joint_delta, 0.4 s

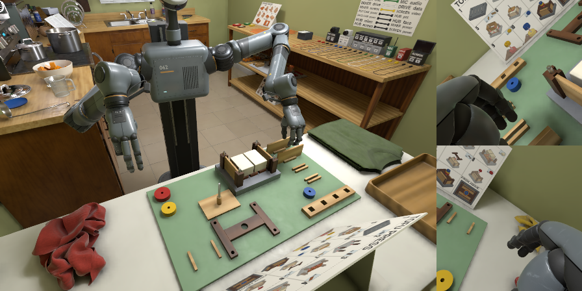R joints 42 51 -17 118 47 -101 44, 590 -223 254, 0 0 -100, 100 0 0, 96, tips 16 -12 122, 29 106 123, 6 107 124, -13 40 66. L joints 65 110 -83 132 58 -40 59, 520 355 130, 0 0 -100, -100 -2 0, 34, tips 17 -22 124, 26 -72 125, 6 -73 125, -13 -40 66. Torso joints 614. Camera 1155 -154 672, -76 25 -60, 31 95 0

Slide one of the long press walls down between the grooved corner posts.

Rt500501500i500500500m500500500r500500500 L463497481483413494620501t500500500i500500500m500500500r500500500
